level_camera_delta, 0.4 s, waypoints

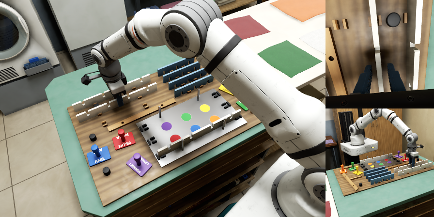R -204 680 616, 0 100 1, -48 -1 88, 28. Base. Camera 719, -4 77 64, 100 5 0

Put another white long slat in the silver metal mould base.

R500500500500500500472 B500500500
